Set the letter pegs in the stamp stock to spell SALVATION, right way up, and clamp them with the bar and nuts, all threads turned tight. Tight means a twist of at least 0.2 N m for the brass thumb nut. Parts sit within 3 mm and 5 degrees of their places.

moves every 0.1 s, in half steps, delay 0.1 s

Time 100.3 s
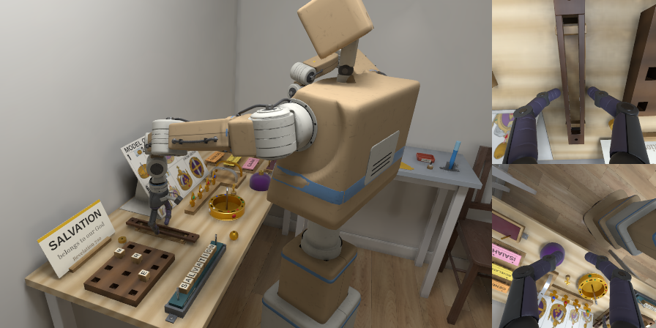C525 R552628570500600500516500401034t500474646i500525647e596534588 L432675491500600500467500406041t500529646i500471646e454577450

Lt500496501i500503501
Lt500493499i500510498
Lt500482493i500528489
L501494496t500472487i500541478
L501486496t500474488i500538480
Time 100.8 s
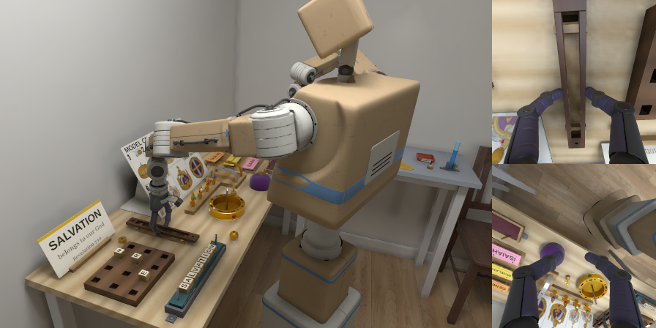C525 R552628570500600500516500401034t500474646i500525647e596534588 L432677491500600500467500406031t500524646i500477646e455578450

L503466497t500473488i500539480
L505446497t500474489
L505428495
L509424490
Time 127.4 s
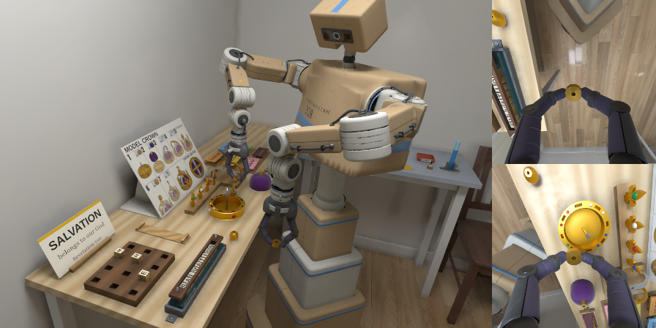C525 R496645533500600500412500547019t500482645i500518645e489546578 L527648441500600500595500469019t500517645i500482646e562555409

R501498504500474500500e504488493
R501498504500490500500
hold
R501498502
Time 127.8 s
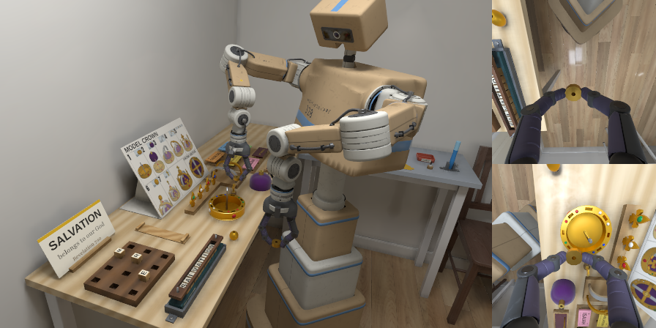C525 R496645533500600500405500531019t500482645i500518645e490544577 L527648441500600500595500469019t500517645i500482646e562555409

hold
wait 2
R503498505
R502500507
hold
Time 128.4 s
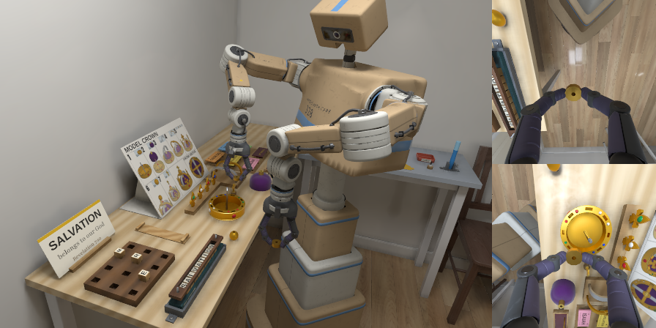C525 R496645533500600500405500531019t500482645i500518645e489544578 L527648441500600500595500469019t500517645i500482646e562555409

R501498502
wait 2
B501502498
B504509493
B508519485
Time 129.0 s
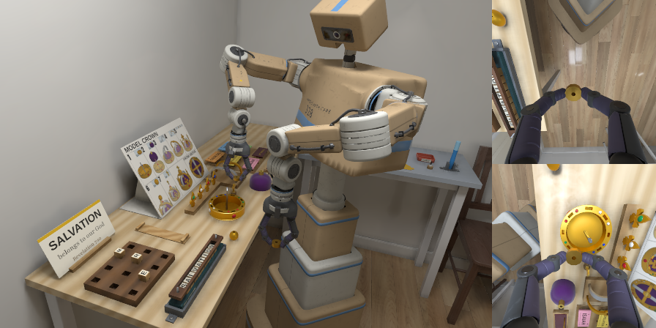C525 R496645534500600500405500531019t500482645i500518645e489544578 L527648441500600500595500469019t500517645i500482646e561555408

B512530476
B516540468
B520547462
B523552458
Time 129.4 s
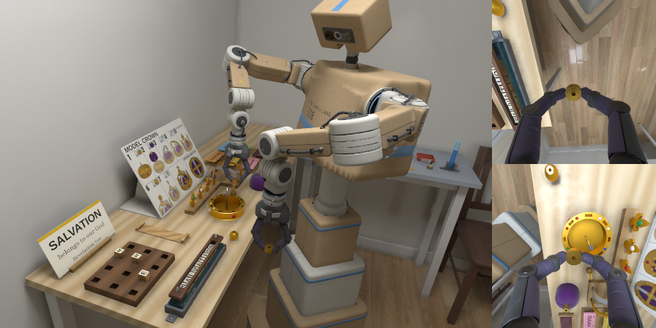C525 R495645527500600499407500537019t500482645i500518645e492544571 L520648433500600500593500463019t500517645i500482646e553555398

B525558453
B526561450
B528564448
B528564449
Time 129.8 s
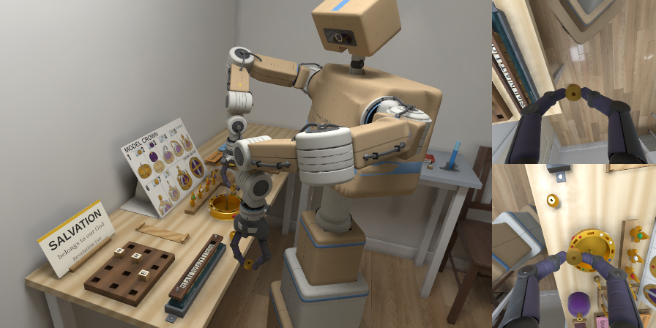C525 R493645514500600500413500549019t500482645i500518645e496544558 L505648417500600500587500451019t500517645i500482646e533555378

B527561451
B525555455
B522550459
B519545464
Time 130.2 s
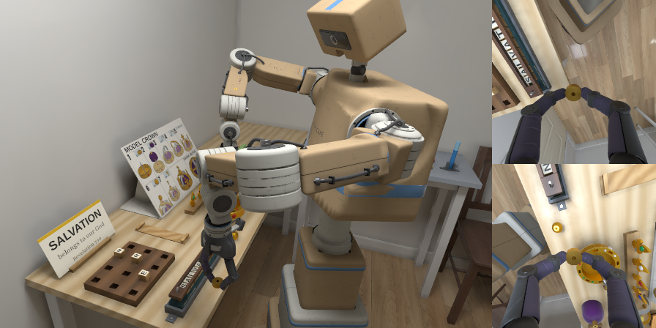C525 R489645499500600500421500561019t500482645i500518645e498544544 L486648401500600500579500439019t500517645i500482646e508555360

B514535472
B511526479
B507516487
hold
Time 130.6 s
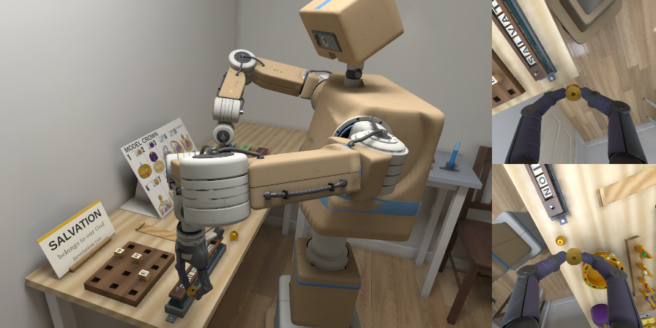C525 R485645491500600500427500568019t500482645i500518645e498544535 L474648394500600500573500432019t500517645i500482646e492555351

Rt500520491i500472488
hold
hold
hold
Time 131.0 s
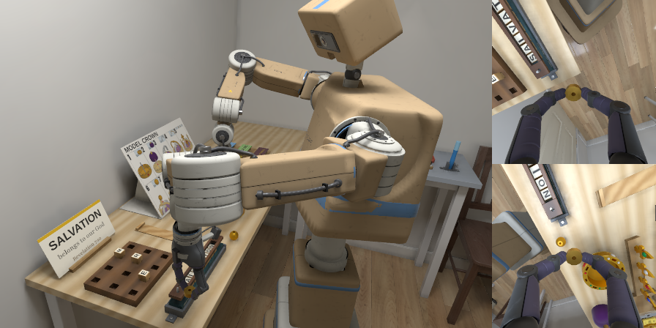C525 R485645491500600499427500569019t500482645i500518646e498544534 L473648394500600500573500431019t500517645i500482646e490555350

R498500481 L492498515
R499502463 L481496535500498500500
R496506433 L464496561
R493510412 L454498577
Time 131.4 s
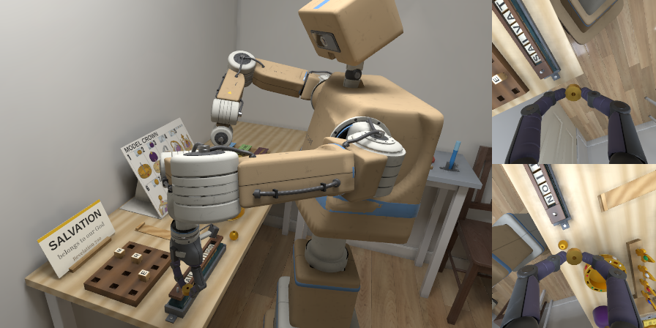C525 R484646487500600500427500569019t500482645i500518646e497545530 L471648397501600500573500432019t500517645i500482646e489555353

R494514416i500471486 L458504570
R496516439 L472510549
R500518467500498502500 L487516526
R503518488 L500518510
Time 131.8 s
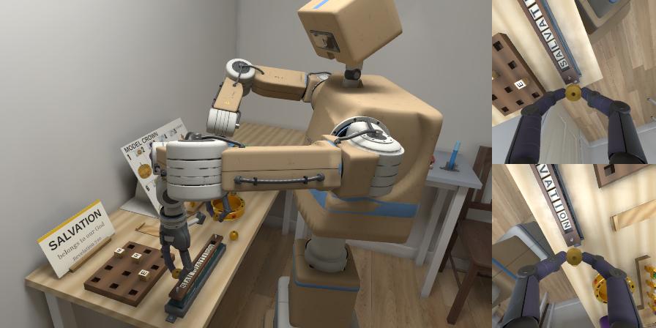C525 R482650469501600500427500568019t500482645i500518646e496550512 L462650411501600500573499432019t500517645i500482646e484558369

R502514500 L501512502
R501508504 L502506500
hold
hold
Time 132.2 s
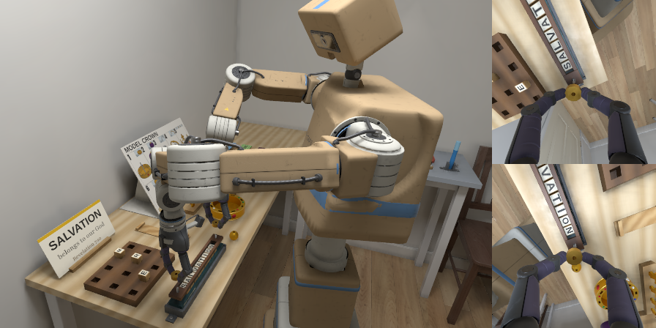C525 R482653469500600500427500568019t500482645i500518646e496552511 L462653412500600500573500432019t500517645i500482646e484559369

hold
hold
L503496503
L505494505
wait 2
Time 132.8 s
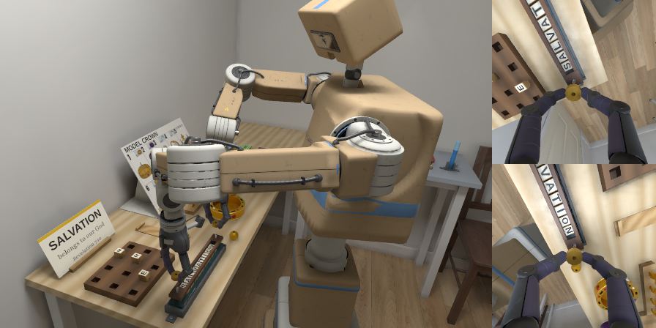C525 R482653469500600500427500568019t500482645i500518646e496552512 L462653412500600500573500432019t500517645i500482646e484559369

hold
R503510503 L504508501
R503522503 L504520499
R503528503 L504528501
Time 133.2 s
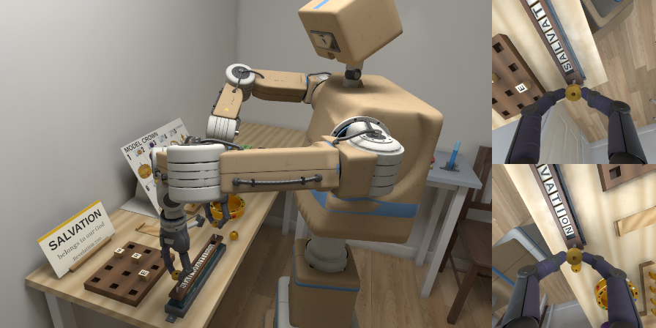C525 R482653469500600500427500568019t500482645i500518646e496552512 L462653412500600500573500432019t500517645i500482646e484559370

R503528503 L502528500
R503522503 L504522501t500481491i500530486
R504514501 L504514501
R501508502 L504508501
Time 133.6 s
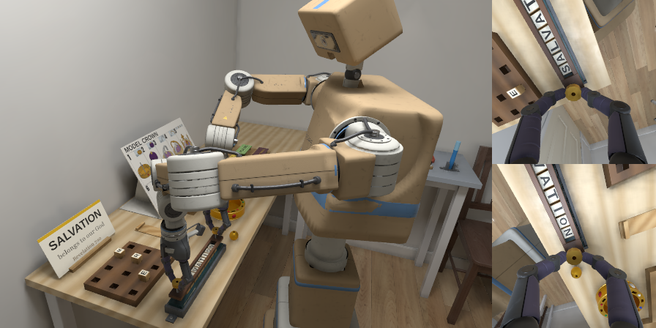C525 R482660469500600500427500568019t500482645i500518646e496557511 L462660412501600500573500432019t500517645i500482646e484564370

R503508503 L502506500
hold
hold
hold
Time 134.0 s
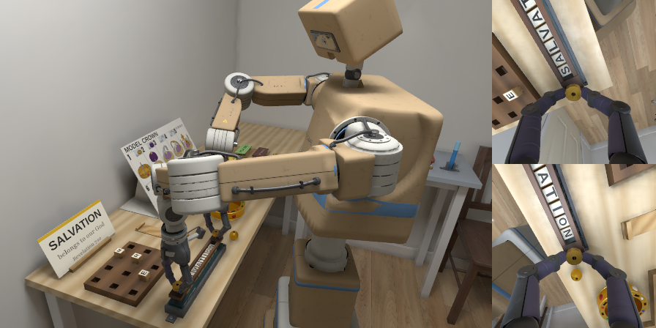C525 R482662469500600500427500568019t500482645i500518646e496559510 L462662412500600500573500432019t500517645i500482646e484565371

R502502500 L503502503
R502508500 L503508503
R501508502 L504508501
R501504502500502500500 L502504500500502500500
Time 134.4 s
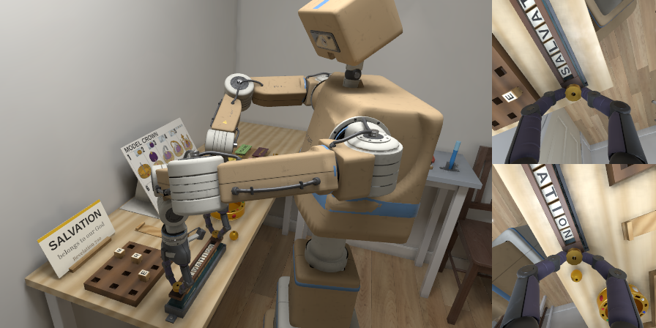C525 R482663469500600500427500568019t500482645i500518646e496559510 L462663412500600500573500432019t500517645i500482646e484566371

R502500500500516500500 L504500501500514500500e498494508
R502500500500534500500 L504498501500530500500
R502500500500566500500 L504498501500562500500
R502500500500598500500 L501498502500592500500
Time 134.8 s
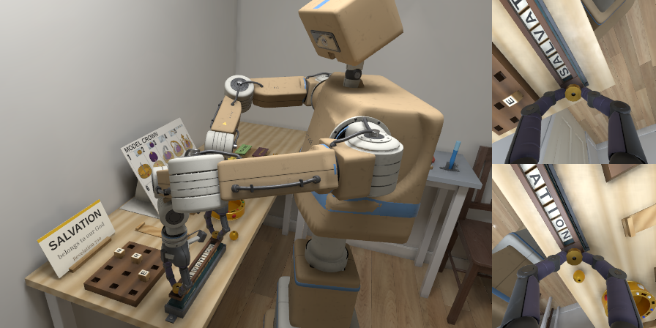C525 R482663469500600500435500576019t500482645i500518646e496561510 L462663412500600500566500425019t500517645i500482646e484565372

R504500501498614500500 L501498502500606500500e495478519
R504500501498618501500 L501498502500608500500
R502500500500618500500 L501498502500610500500
R502500499500618500500 L503498503500610500500
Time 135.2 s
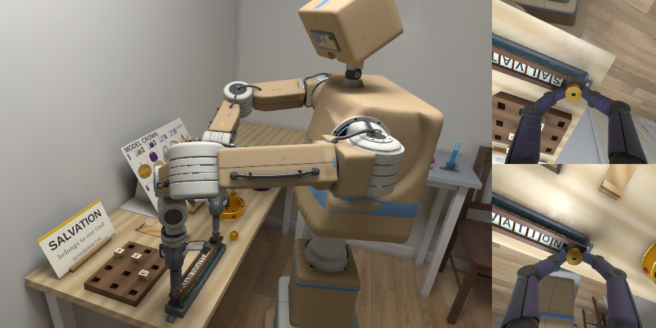C525 R482663469500600500505500600019t500482645i500518646e496566513 L462664412500600500501500400019t500517645i500482646e483561374

R502500500500618500500 L502498500500608500500e500494510
R502500500500620500500e503520503 L501498502500608500500e499506506
R502500500500618500500e502508499 L501498502500608502500
R502500500500618502500e500500498 L503498503500610502500e499500506
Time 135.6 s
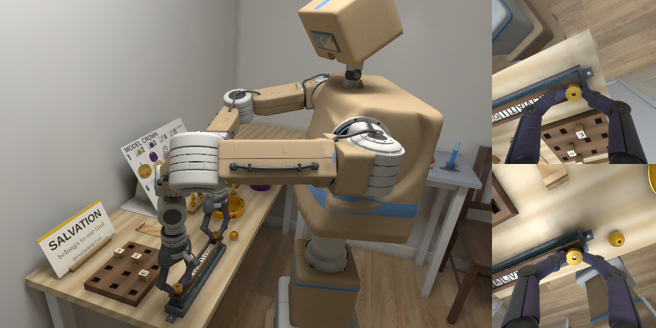C525 R482664469500600500578500562019t500482645i500518646e497571514 L462663412501600500429501430019t500518645i500482646e483559375

R502500500500618502500e500500498 L503498503500610500500e499506504
R502500500500618500500e501504496 L503498503500608500500
R502500500498618500500e500498500 L503498503500610500500e498504501
R502500500498618501500 L503498503500610500500
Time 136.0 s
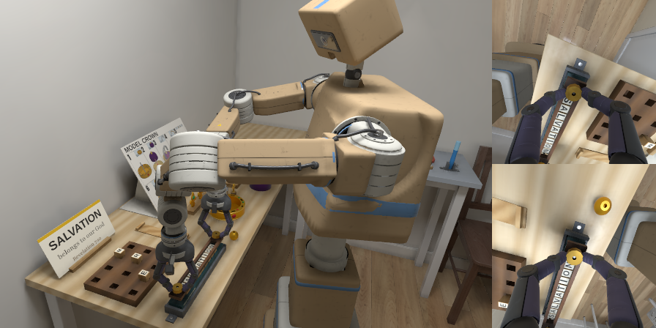C525 R482664469500600500598500483019t500483645i500518646e497571514 L462664412500600500400500501019t500518645i500482646e483558376

R502500500500620502500e500504498 L503498503500610500500e499506506
R502500500500620500500e501498494 L503498503500608500500e500504502
R502500500500618500500e500496492 L503498503500608500500e500508502
R502500500500618500500e501502496 L503498503500610500500
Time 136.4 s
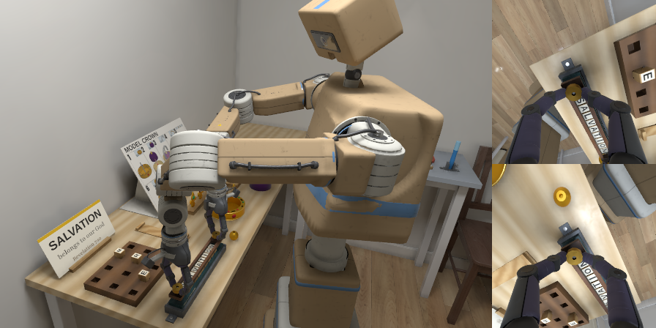C525 R482664469500600500543500410019t500482645i500518646e497571514 L462664412500600500438500578019t500517645i500482646e483558376

R502498500500618500500e500502498 L503498503502610500500e500504500
R502500500498616500500e500502500 L503498503502608500500
R502500500500618502500e500502498 L506498501500608500500e502506500
R502498500500620502500e500502498 L506498501500610500500
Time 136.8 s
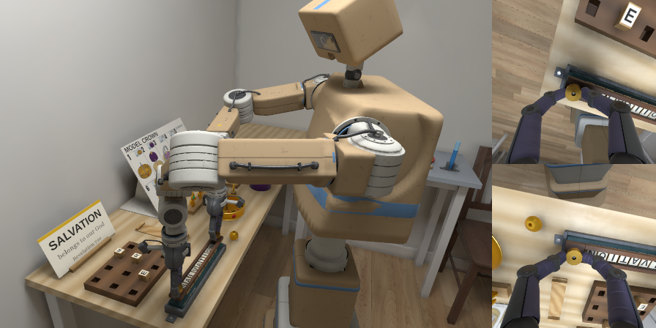C525 R482664469500600500471500404019t500482645i500518646e497571514 L462664412500600500503500600019t500517645i500482646e483558376

R502500500500620500500e502506499 L504498501500610500500
R502500500498614500500 L504498501500606500500
R504500501500584500500 L504498501500576500500
R502500500500554500500 L503498503500548500500
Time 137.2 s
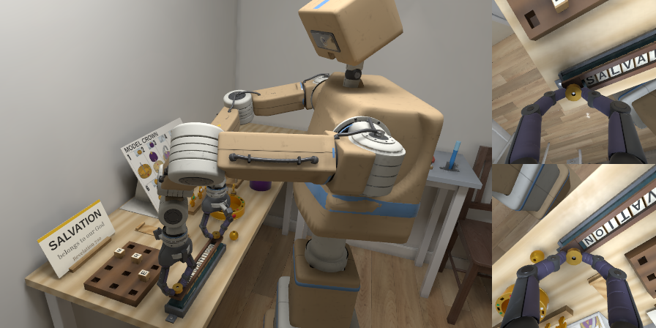C525 R482664469500600500410500457019t500482645i500518646e497573515 L462664412500600500572500569019t500517645i500482646e483555378

R502500500500524500500 L504498501500522500500
R502498500500510502500
hold
hold
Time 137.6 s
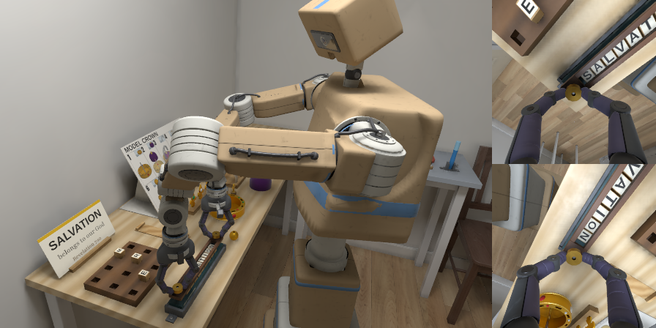C525 R482664469500600500402500481019t500482645i500518646e497574515 L462664412499600500586501551019t500517645i500482646e483554379

R502500500500498500500t500515494i500478490 Lt500485494i500523490
R502500500500496500500t500505498i500492497 L503498503500494500500t500495498i500508497
R502498500500484500500t500499500i500501500 L503496503500482500500t500501500i500499500
R504496501500466500500t500497500i500503500 L504494501500464500500t500503500i500498500
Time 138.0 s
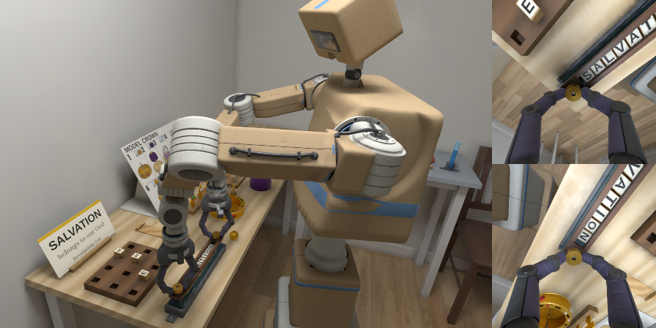C525 R482664469500600500402500480020t500481645i500518646e497574515 L462664412500600500586501552020t500517645i500481646e483554379

R504492501500432500500t500496500i500504500e497480497 L502494500500432500500t500505500i500497500
R504492501500402500500e495470495 L502492500500402500500
R504492501500388500500t500499500i500503500e496468493 L502492500500386500500t500501500
R504494501500386500500t500499500e498472493 L502492499500384500500
